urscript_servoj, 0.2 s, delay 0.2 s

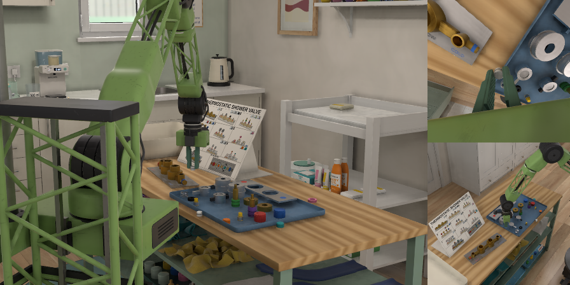R joints -7 49 102 0 29 4, 864 104 80, -1 0 -100, 6 -100 0, 16. Torso joints 726. Base. Camera -1179 -705 628, 92 33 -20, 34 -94 0
servoj([-0.1285, 0.8549, 1.7878, -0.0001, 0.5057, 0.0652])
rq_move(215)
set_torso([0.726])
set_base([0.000, 0.000, 0.0000])

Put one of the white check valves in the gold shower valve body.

servoj([-0.2054, 0.9332, 1.5297, -0.0007, 0.6760, 0.0454])
rq_move(233)
